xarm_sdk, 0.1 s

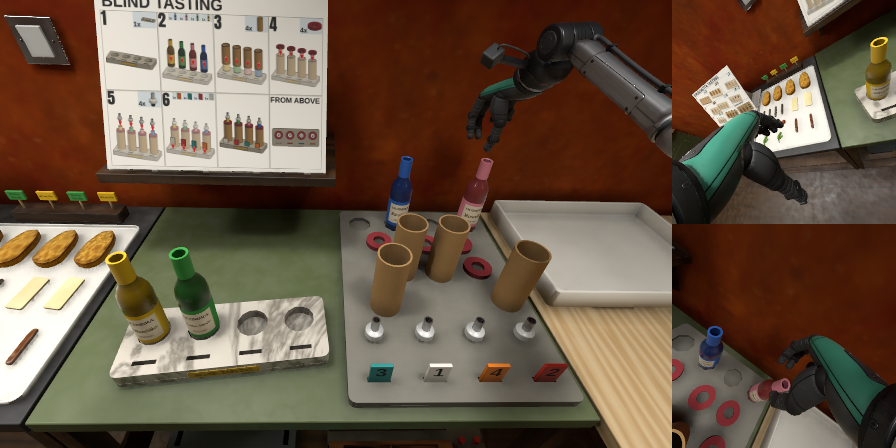R 609 -556 264, 0 2 -100, 97 -25 0, 44, tips 15 17 124, 24 76 125, 6 76 125, -10 41 67, -22 39 60. L 431 369 242, 0 0 -100, -100 0 0, 96, tips 15 12 123, 21 -106 124, 4 -106 125, -13 -107 122, -28 -104 102. Base. Head -22 33. Camera 125 -33 537, 72 -31 -62, -37 -93 4
right.set_servo_cartesian([608.8, -555.6, 263.6, -179.7, -1.4, 75.3])
right.set_gripper_position(387)
right.move_thumb(15.3, 17.3, 124.1)
right.move_index(23.6, 76.1, 125.4)
right.move_middle(5.8, 76.0, 125.0)
right.move_ring(-9.8, 40.5, 66.5)
right.move_little(-21.5, 39.3, 59.6)
left.set_servo_cartesian([430.7, 369.2, 241.9, -179.9, 0.0, -90.0])
left.set_gripper_position(850)
left.move_thumb(15.1, 12.0, 123.1)
left.move_index(21.1, -105.7, 124.2)
left.move_middle(4.0, -106.2, 125.3)
left.move_ring(-12.5, -106.9, 121.5)
left.move_little(-28.1, -104.4, 102.2)
base.move(0.0, 0.0, 0.0)
head.move(-21.6, 33.2)

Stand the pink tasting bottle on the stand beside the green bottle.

right.set_servo_cartesian([614.5, -591.2, 239.2, -180.2, -0.8, 74.9])
right.move_thumb(15.4, 17.4, 124.2)
right.move_ring(-9.8, 40.7, 66.6)
right.move_little(-21.4, 39.5, 58.8)
left.set_servo_cartesian([430.8, 369.3, 241.7, -180.0, 0.0, -90.0])
base.move(0.1, 0.0, 0.0)
head.move(-21.4, 33.1)
